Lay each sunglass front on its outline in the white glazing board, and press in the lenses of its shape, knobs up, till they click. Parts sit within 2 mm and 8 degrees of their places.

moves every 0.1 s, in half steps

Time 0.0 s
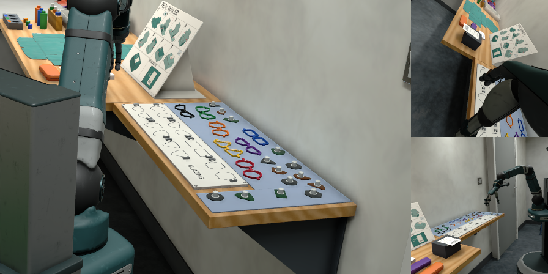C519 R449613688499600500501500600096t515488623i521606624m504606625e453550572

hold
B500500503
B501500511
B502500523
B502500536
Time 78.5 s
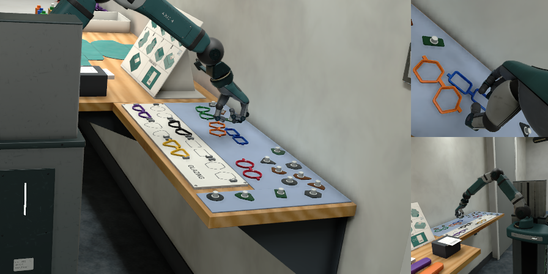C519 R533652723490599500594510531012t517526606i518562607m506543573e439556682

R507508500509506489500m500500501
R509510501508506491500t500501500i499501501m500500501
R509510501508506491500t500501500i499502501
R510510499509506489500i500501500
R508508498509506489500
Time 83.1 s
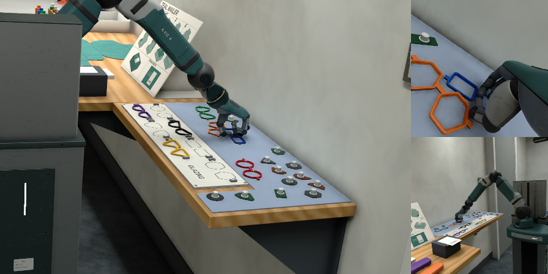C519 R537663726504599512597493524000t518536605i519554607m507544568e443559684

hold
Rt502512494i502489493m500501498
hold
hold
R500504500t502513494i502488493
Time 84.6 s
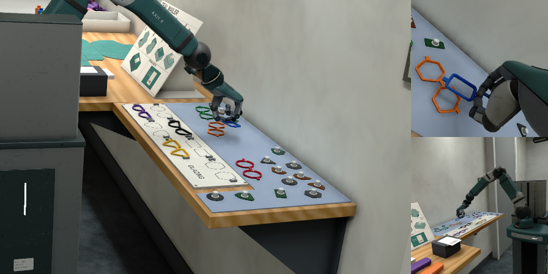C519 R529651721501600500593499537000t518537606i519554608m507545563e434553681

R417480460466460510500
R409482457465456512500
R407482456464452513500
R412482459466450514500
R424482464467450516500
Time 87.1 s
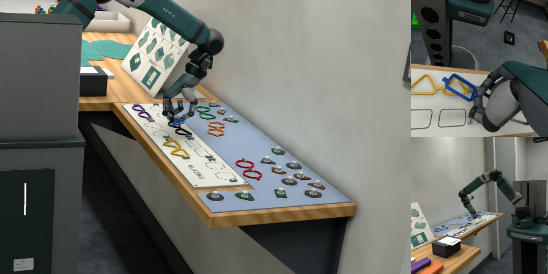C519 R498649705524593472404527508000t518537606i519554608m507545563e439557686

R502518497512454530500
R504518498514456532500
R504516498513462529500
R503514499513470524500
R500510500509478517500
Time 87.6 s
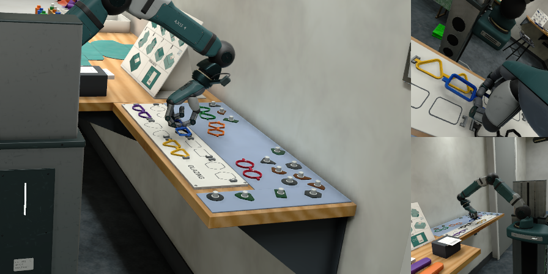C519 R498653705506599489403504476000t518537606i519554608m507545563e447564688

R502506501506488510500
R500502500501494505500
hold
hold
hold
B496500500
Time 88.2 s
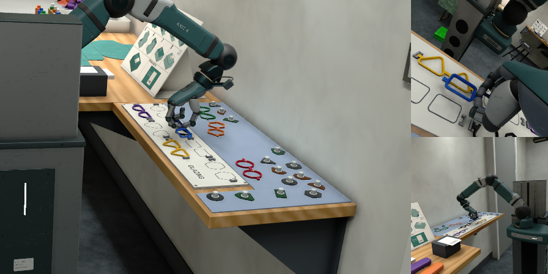C519 R498654705503600491404500472000t518537606i519554608m507545563e449565689

R500500500 B483500500
B468500500
B458500500
B459500501
B469500501
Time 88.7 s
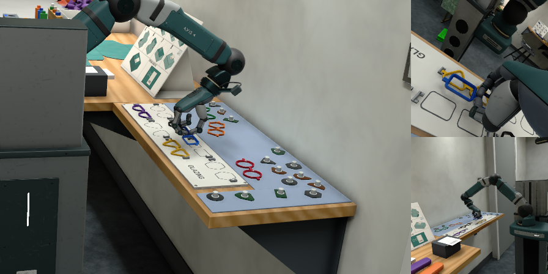C519 R504654690503600491404500472000t518537606i519554608m507545563e454565674

R499500502500500500500 B486500500
Rt503518489i504483487m500500499
hold
hold
hold
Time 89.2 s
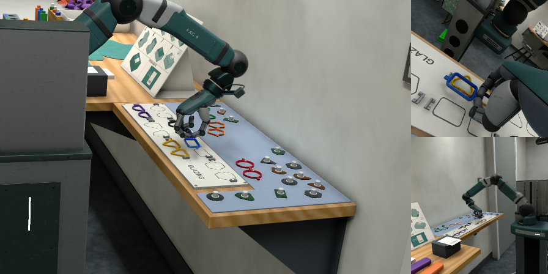C519 R505654687503600491404500472000t518537607i519554608m507545563e455565671

hold
B499500500
B490500500
B476500500
B464500500
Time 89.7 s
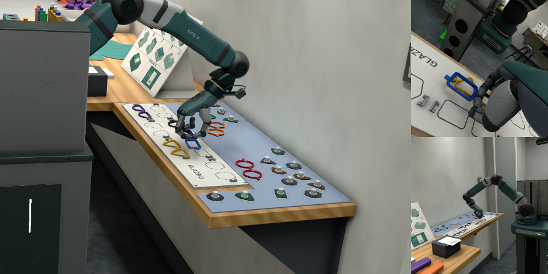C519 R507654683503600491404500472000t518537607i519554608m507545563e457565667

B462500500
B472500500
hold
hold
hold
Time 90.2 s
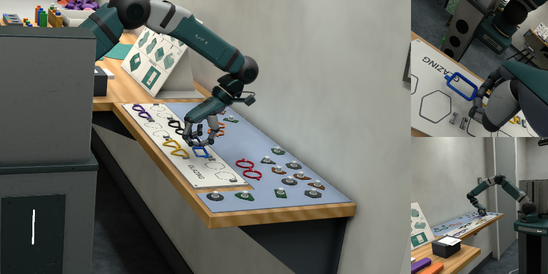C519 R511654672503600491404500472000t518537607i519554608m507545563e461565656

hold
hold
hold
hold
R500500507500498500500
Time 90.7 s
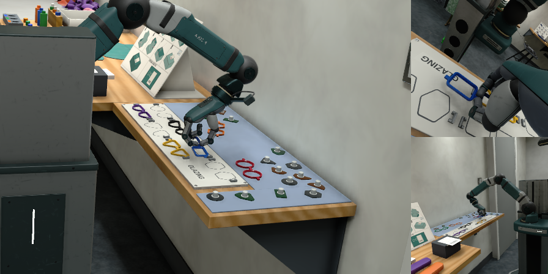C519 R511654672503600491404500472000t518537607i519554608m507545563e461565656

R500500516
R500500531498494499500
R502500543497492501500
R504502556497490501500
R505506561498488499500
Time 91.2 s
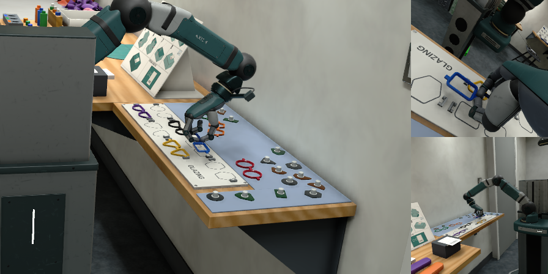C519 R511654682503599490406500466000t518537607i519554608m507545563e462569662

R502512555498490499500
R503520541500492500500
R503526525500496500500
R503526511500498500500
R501522503
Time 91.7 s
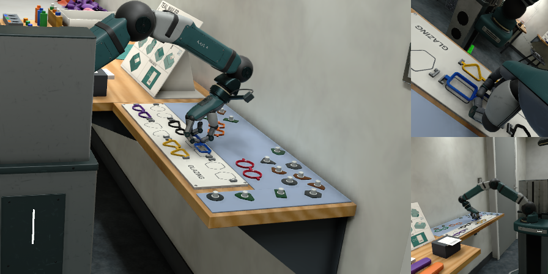C519 R512659692504599489408499461000t518537607i519554608m507545563e464575668

R500516500
R500512500
R500508500
R501506498
hold
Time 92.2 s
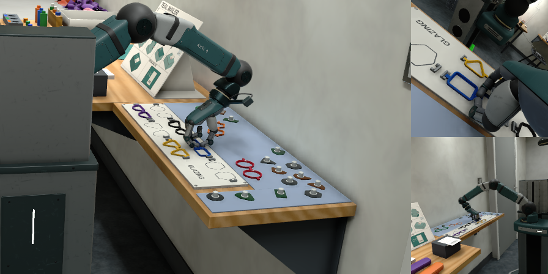C519 R512662692504599489408500461000t518537606i519554608m507545563e465576669

hold
Rt501510495i502491494
R500504500t500499500i500499500
Rt500498500i500502500
Rt500495500i499505500
R501502498t499490500i498512500m500499503
Rt499490500i498513500m500499506
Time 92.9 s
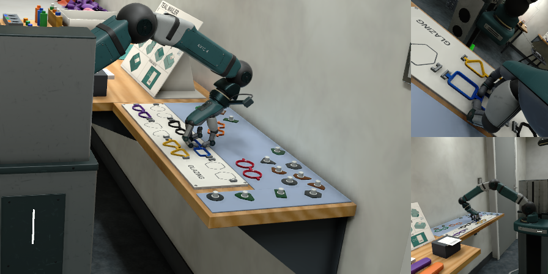C519 R512662692504599489408500461007t518530606i518560607m507544564e465576669

Rt499496500i498512500
Ri499508500m500500506
Rt500502500i500501500m500500506
Ri500497501
Rt500501500i500496501
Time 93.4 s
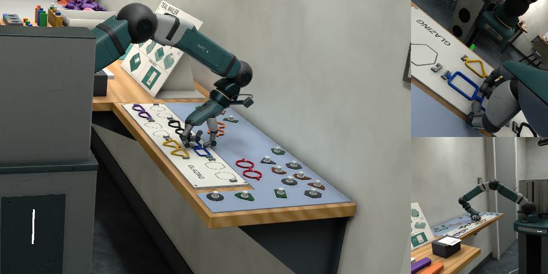C519 R512662692504599489408500461012t517528606i517567608m507543573e465576669

Ri500497500m499500502
hold
R500496500t501505498i501495498m500500498
R500488500t501509496i502492496m500500497
R500476500t501508497m500500497
R499468502498502499500t499496502i499503502m500500502
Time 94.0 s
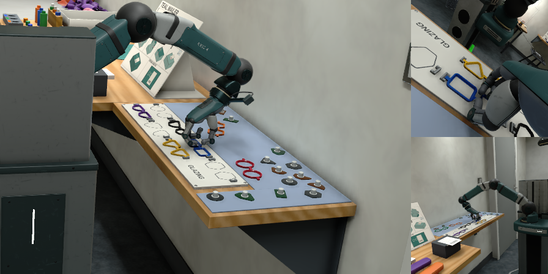C519 R512660692504599489408500461000t518536603i519559604m506543571e464575668

R499464502497506493500t499493503m500500502
R497466501496510491500t500495503i499504503m500500502
R497472501493518484500m500500501
R497476501493526477500
R497478501491532472500
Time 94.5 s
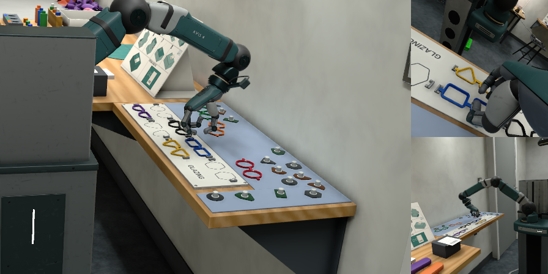C519 R512652692514598483404509473008t518531607i518564608m506543574e460569666

R496478502491538469500
R496480502491542469500
R496478502492544470500
R499478502494544471500
R499478502497546470500
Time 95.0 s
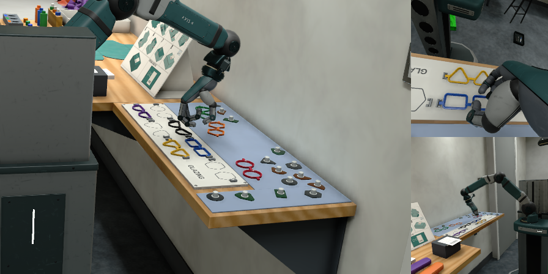C519 R512645692531589467407536509008t518531607i518564608m506543574e452562663

R500478500499548471500
R500478500499548474500
R502482501503548476500
R502486501504550474500
R500490500505550475500
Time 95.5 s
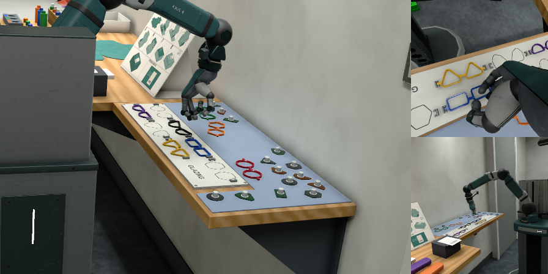C519 R512640692534581453431556547008t518531607i518564608m506543574e446555659

R502492501506550478500
R502496501508552479500
R503500499510554480500
R503502499511552481500
R503504499513552482500
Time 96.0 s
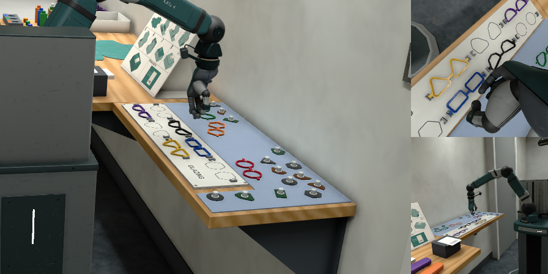C519 R512639692524580445472560575008t518531607i518564608m506543574e440551654

R504508498516554481500
R509512493517556482500
R518516485518558485500
R529520475520560486500
R540522461523564486500
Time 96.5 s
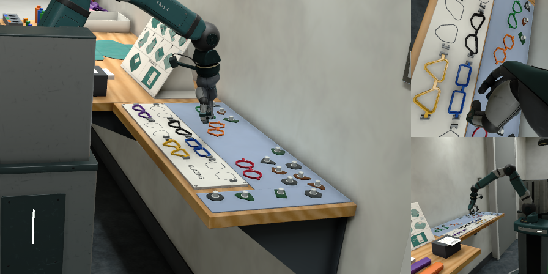C519 R515643689507586450524547585008t518531607i518564608m506543574e437549650

R550522451524566487500
R557522443524568487500
R562522439527568486500
R562522435527566486500
R562522435528564484500
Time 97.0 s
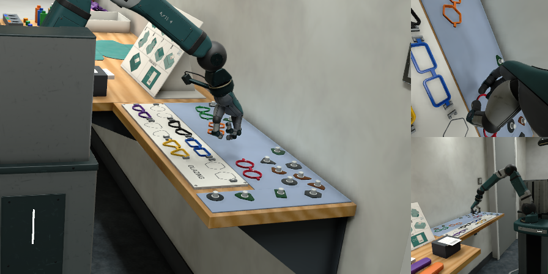C519 R529650675494596472576523561008t518531607i518564608m506543574e440549644

R560524435528562484500
R556522438527558486500
R546518446524548487500
R537516457521538489500
R526510469514524492500
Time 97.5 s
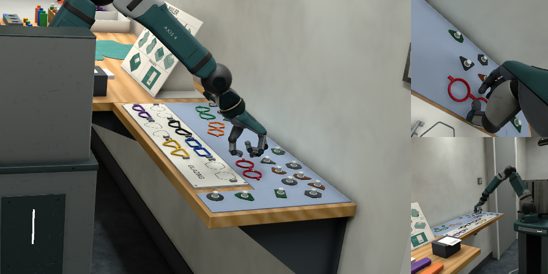C519 R543655663498600498598503521008t518531607i518564608m506543574e446551640

R517506480508514495500
R507504488504506498500
hold
hold
hold
R501502505
